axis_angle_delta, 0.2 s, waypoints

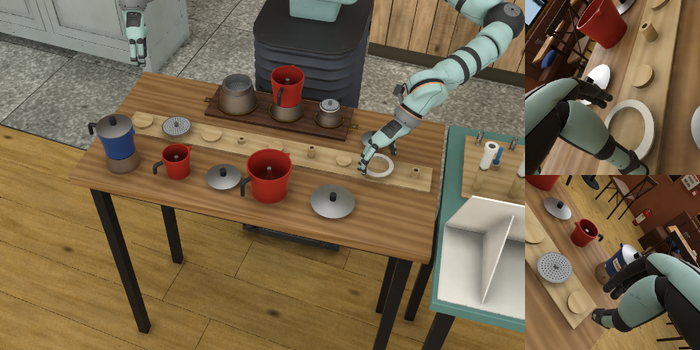R 457 -336 971, 0 0 -100, 97 25 0, 24, tips 13 21 104, 18 57 105, 4 58 105. L 517 275 836, 1 -1 -100, -76 65 -1, 81, tips 12 11 103, 18 -89 104, 3 -90 106. Base. Camera 1501 292 1788, -66 -20 -73, -28 96 -1

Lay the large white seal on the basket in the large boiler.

right position: 0.0 0.0 0.0; gripper: 2.4; thumb: 0.0 0.0 0.0; index: 0.0 0.0 0.0; middle: 0.0 0.0 0.0
left position: 0.0 0.0 -1.0; rotation: -0.14 -0.78 0.61 0.1
base: 0.0 0.0 0.0
